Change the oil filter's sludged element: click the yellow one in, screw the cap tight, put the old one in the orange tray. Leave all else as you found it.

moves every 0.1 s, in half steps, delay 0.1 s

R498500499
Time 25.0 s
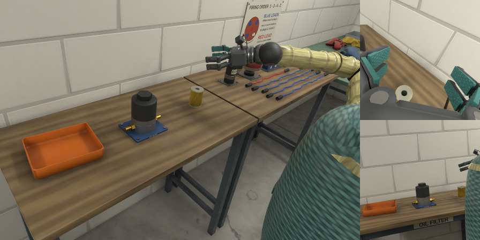C533 R541588503408527530530496595112e710589511

R491500492498502496500
R477500480494504490500
R460502465493506484500
R448502455490508478500
R438502447487510474500
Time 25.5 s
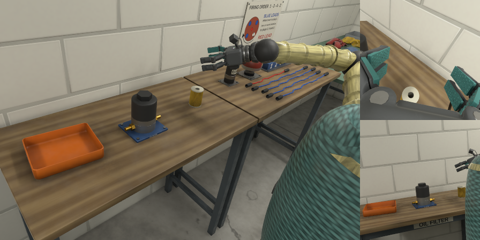C533 R535588497412536531533497595112e702582514

R430504442485512470500
R425506437484510468500
R427504438484510465500e359400498
R432504439484510465500e362414490
R434504443484508465500
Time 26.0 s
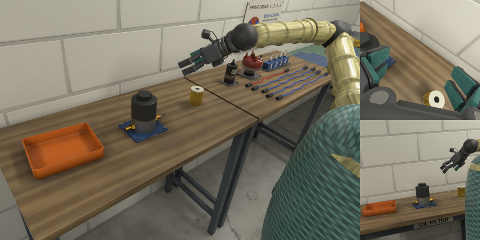C533 R516589482430564532541500591112e668556517

R435506445483506467500
R437504445484506468500
R441506447484504468500
R442506449483502467500
R445506451483502467500e389482472
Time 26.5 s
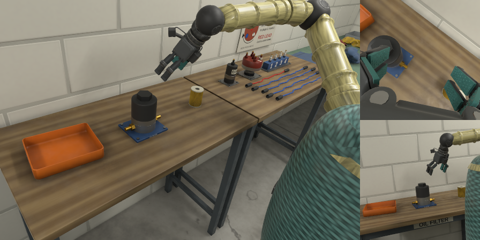C533 R497591465459589522547500588112e628537509

R447506452483502467500
R449506453482500468500
R450506454482500468500
R456506460485500470500
R462506466486500476500
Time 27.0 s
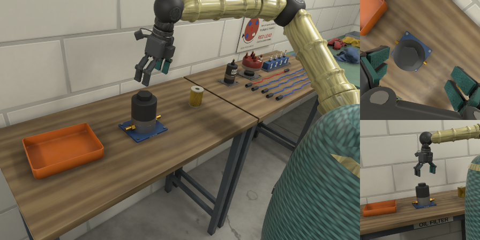C533 R484593453488599507547500588112e600536500

R471504474490500482500
R479502481492500486500
R487502487494500490500
hold
R500500500
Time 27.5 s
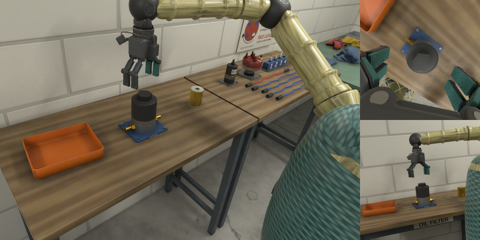C533 R479594448500600500547500588112e590537496

hold
hold
R502508501500514500500
R505522503500534500500
R510538503500558500500e510496503
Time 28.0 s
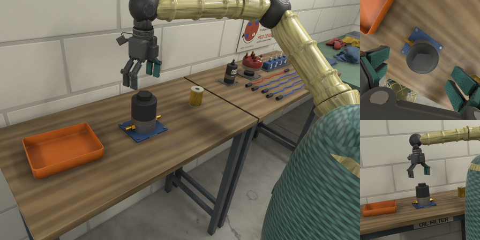C533 R479596449500600500558500582112e590537495

R510550503500580500500e512492500
R510554503500594500500e509484493
R506554501500598500500e504480489
R503548499500598500500e498476483
R500538500500598500500e497474477
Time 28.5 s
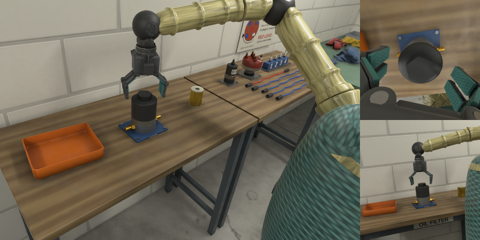C533 R481609450500600499598500520112e592534494

R500528500500586500500e497474477
R501522498500564500500e497480482
R500514500500538500500e497488489
R500506500500516500500e498496496
hold
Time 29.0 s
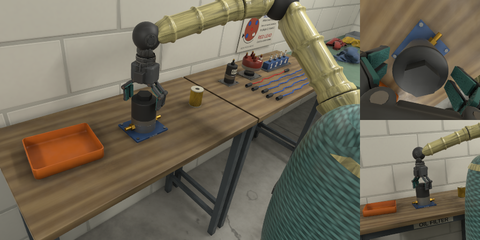C533 R481616450500600499592500461112e591528490

hold
R500500500500500500464
hold
hold
hold
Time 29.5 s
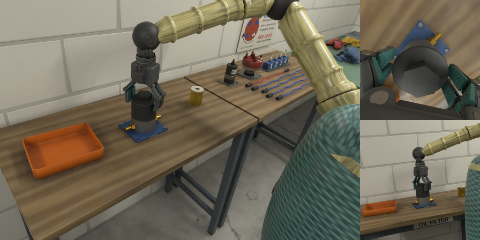C533 R481615450500600499592500460089e591528490

hold
R498500499500484500500
R498500499500458500500
R498500499500430500500
R498498499500406500500
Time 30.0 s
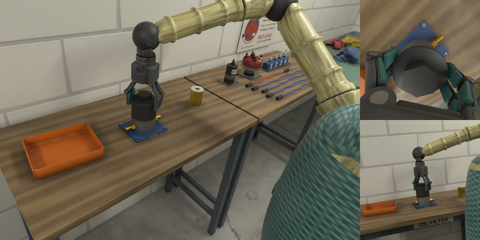C533 R481615450500600500598500478089e591529491

R498498499500392500500
R498498499500388500500
R498498499499390502500e496550530
R500498500499392502500
R500498500499392502500
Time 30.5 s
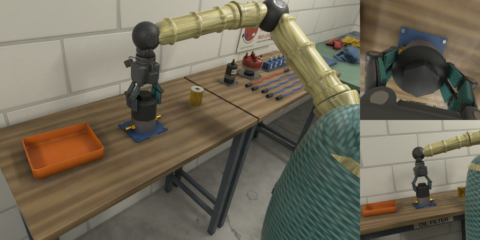C533 R481615450500600500564500577089e590543499

R500498500499392502500
R498498499500392500500
R498498499500392500500
R500498500500394500500e496542519
R500498500498396499500
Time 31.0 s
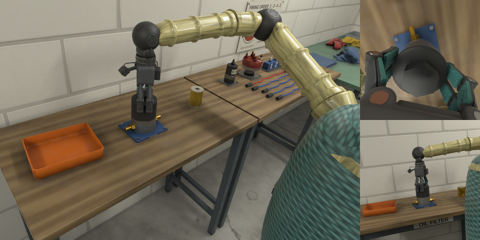C533 R481615450500600500477500597089e589551503

R500498500498398499500
R500498500498398499500
R500498500498398499500
R500498500498396499500
R500498500498398499500
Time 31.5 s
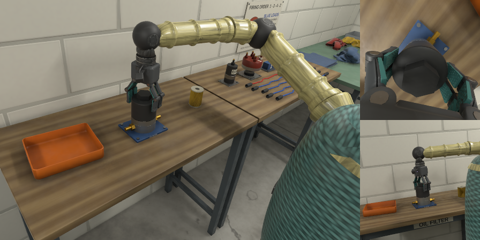C533 R481615450500600500407500536089e587560506

R500498500498398499500e493530508
R499498502500396500500
R499498502500396500500
R499498502500398500500e492528505
R497498501500398500500
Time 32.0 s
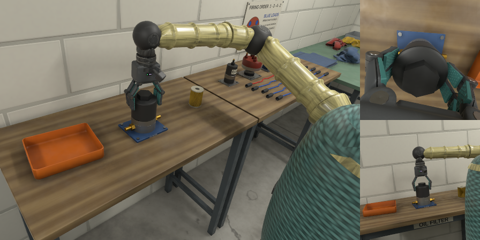C533 R481615450500600500423500436089e586569509

R497498501500396500500
R497498501500398500500
R497498501500400500500e494522503
R497498501500414500500
R497498501500434500500
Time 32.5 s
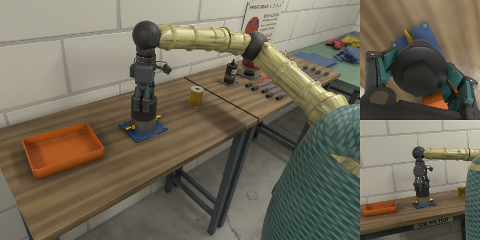C533 R481615450500600500498500400089e584574509

R498498499500462500500
hold
R498498499500498500500
hold
R500500500
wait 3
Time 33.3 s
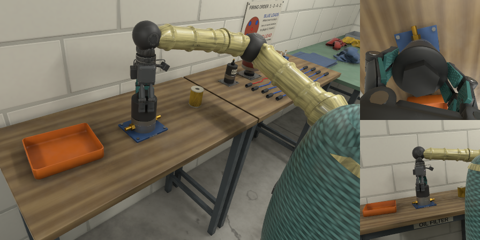C533 R481615450500600500522500402089e584575510

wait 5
R500500500500500500512
hold
hold
hold
R498498499500512500500
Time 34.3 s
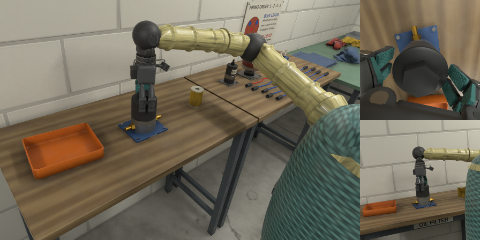C533 R481615450500600500522500402101e584575510

R498498499500536500500
R498498499500562500500
R501498498500586500500
R501498498500598500500e505484499
R500500500500600500500
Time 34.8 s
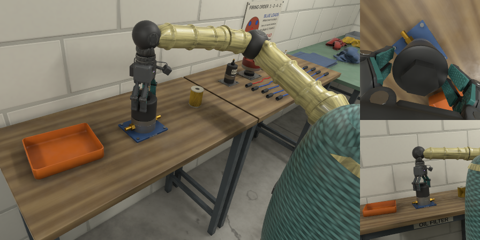C533 R481615450500600500461500408101e585571509

R500500500500602500500
R500498500500604500500
R501498498500602500500
R500500500500602500500e503480495
R500500500500602500500
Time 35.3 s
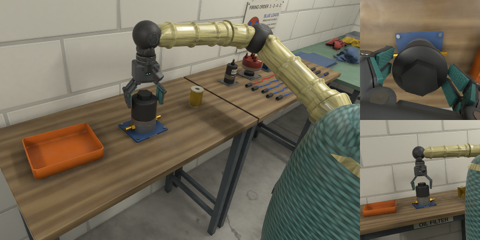C533 R481615450500600500402500480101e586564508

R500500500500602500500
R501498498500602500500
R499500497500604500500
R500500500500602500500e505474491
R500498500500602500500
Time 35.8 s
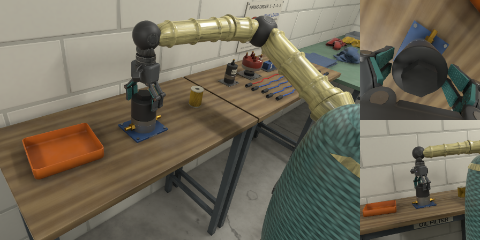C533 R481615450500600500422500563101e588558506

R500498500500602500500
R501498498500602500500
R500500500500602500500
R500500500500602500500e505470487
R500500500500602500500
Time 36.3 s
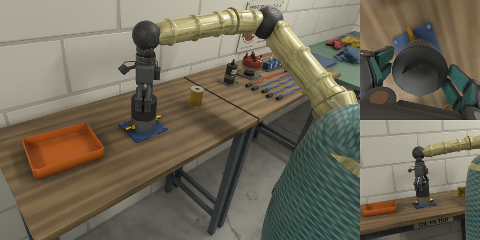C533 R481615450500600500507500600101e589549502

R500498500500602500500
R501498498500602500500
R499498497500602500500
R500500500500592500500e502468480
R500500500500574500500
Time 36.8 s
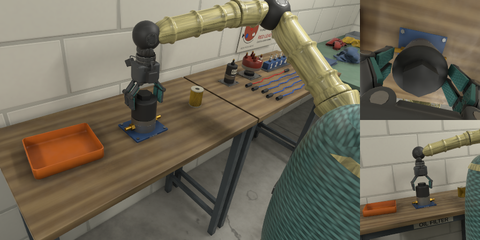C533 R481615450500600500586500551101e590539497

R500500500500548500500
R500500500500520500500
hold
R500500500
hold
R499498497500500500475
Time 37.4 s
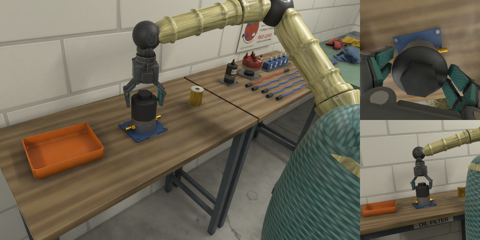C533 R481615450500600499597500524101e591535495

hold
R500500500
hold
R500500500502486501500
R500500500502464501500
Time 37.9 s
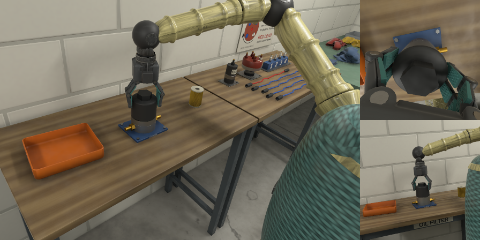C533 R481615450500600500597500525089e591535495

R500500500500438500500
R500500500500416500500
R500500500500402500500
R500500500500398500500e495546525
R500500500500398500500
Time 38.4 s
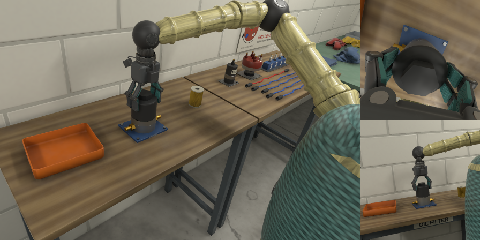C533 R481615450500600500565500576089e590541498

R498500499500398500500
R498500499500398500500
R498500499500398500500
R500500500500398500500
R500500500500398500500
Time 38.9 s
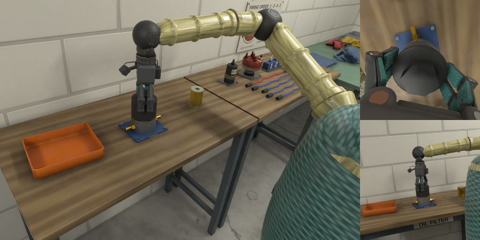C533 R481615450500600500474500596089e589551503

R500500500500396500500e494538515
R498500499500396500500
R498500499500398500500
R498500499500400500500
R500500500500398500500
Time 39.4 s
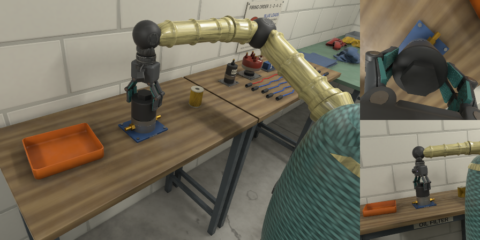C533 R481614450500600500403500524089e587561507

R500500500500396500500e493532508
R500500500500398500500
R500500500500398500500
R500500500500398500500
R500500500500398500500
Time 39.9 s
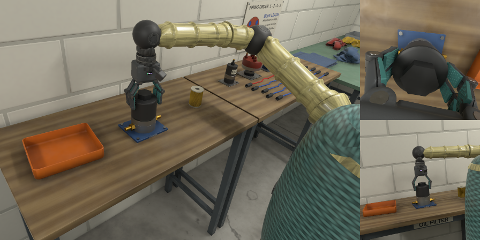C533 R481614450500600500419500441089e586567508

R500500500500398500500e492528505
R500500500500398500500
R500500500500408500500
R500500500500428500500
R500500500500452500500
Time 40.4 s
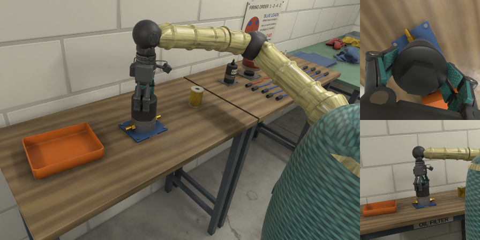C533 R481614450500600500499500400089e584574509

R500500500500478500500
hold
hold
R500500500500500500512
hold
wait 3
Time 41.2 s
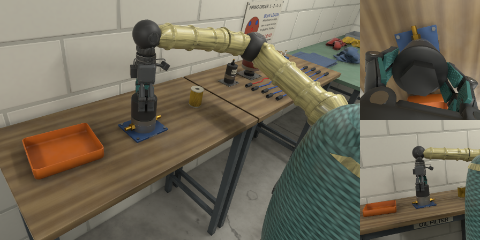C533 R481614450500600500521500402091e584574510

hold
R498500499500504500500
R498500499500524500500
R500500500500548500500e501494498
R501498498500574500500
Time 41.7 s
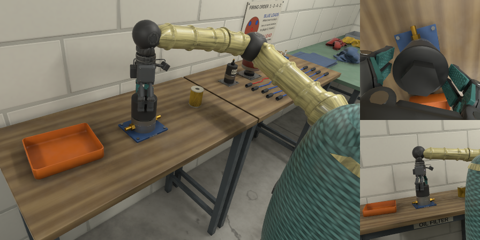C533 R481615450500600500514500401101e584574509

R501500498500592500500
R501500498500600500500e504482498
R500500500500602500500
R499500502500602500500
R500498500500602500500
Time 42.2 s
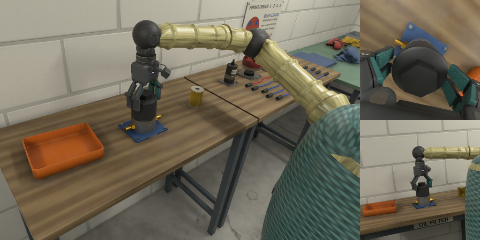C533 R481615450500600500436500423101e585569509

R501498498500602500500e505480496
R500498500500600500500
R500502500500600500500
R499500497500600500500
R501498498500602500500
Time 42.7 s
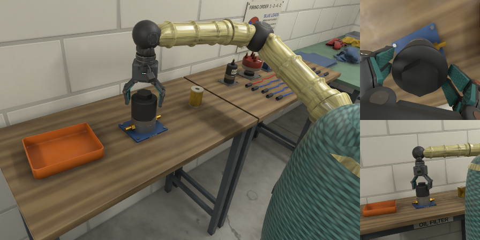C533 R481615450500600500402500518101e587561507

R500498500500602500500
R500500500500600500500e507476492
R500500500500600500500
R500500500500602500500
R500498500500602500500
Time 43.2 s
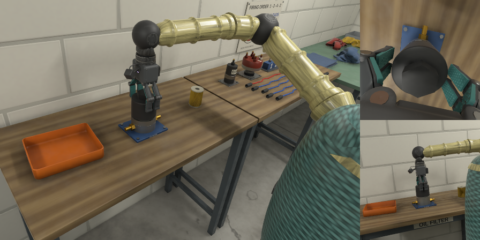C533 R481615450501600500458500591101e588552504

R499498497499602502500
R501500498500602500500e507470488
R502500501500602500500
R500498500500602500500
R499498497500602500500
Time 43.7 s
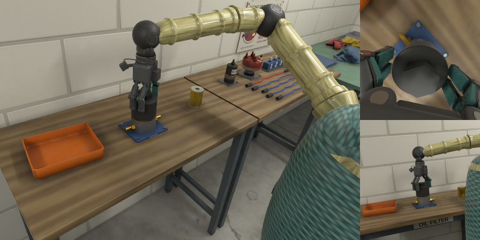C533 R481615450500600500543500591101e590545501

R499500497500598500500
R500500500500582500500e503472483
R500500500501560498500
R500498500500532500500
R500500500500510500500
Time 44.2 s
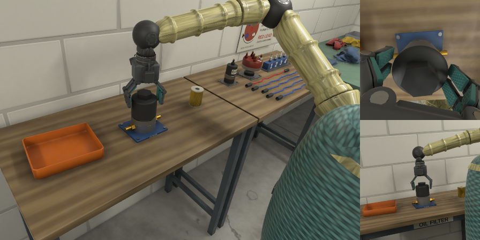C533 R481615450500600500596500529101e591536495

R500500500
hold
hold
hold
hold
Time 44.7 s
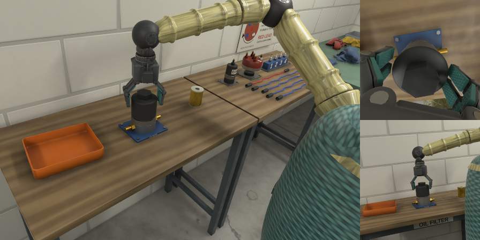C533 R481614450500600500596500527101e591536495

R501498498
hold
hold
hold
R498500499500500500475
hold
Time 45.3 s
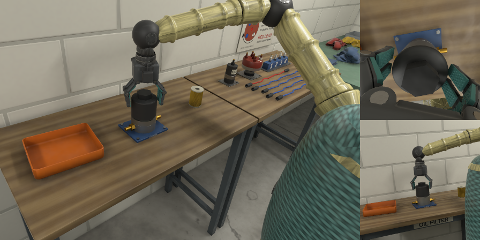C533 R481614450500600500596500527100e591535495

hold
hold
R498502499500496500500
R498502499500478500500
R498500499499454502500
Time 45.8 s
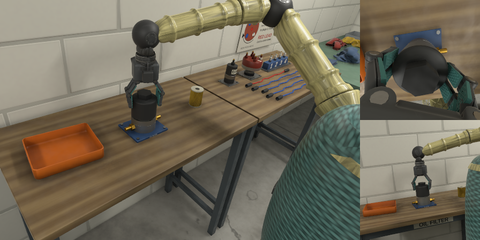C533 R481614450501600500594500534089e590536495

R498500499499426502500
R500500500499406502500
R498500499499398502500
R498500499499398502500e495544525
R498500499499398502500
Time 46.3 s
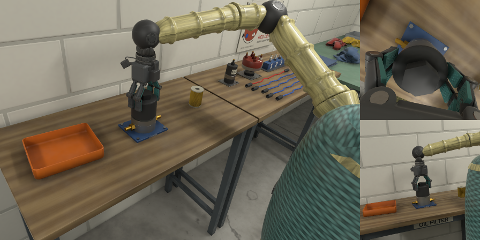C533 R481614450501600500547499588089e590543499

R498500499499396502500
R498500499499398502500
R498500499497398501500
R498500499497398501500
R498500499498396499500e494540515
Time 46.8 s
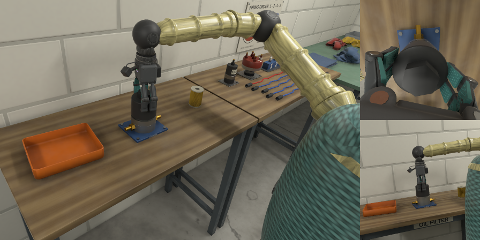C533 R481614450500600501447499585089e588554504

R498500499498396499500
R498500499498398499500
R499500497498398499500
R499500497498398499500
R499500497498396499500e490536508
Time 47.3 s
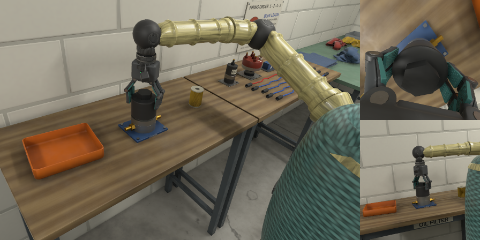C533 R481614450500600500400499505089e587562507

R499500497498396499500
R499500497498398499500
R499500497500398500500
R499500497500396500500
R499498497500398500500e491530504
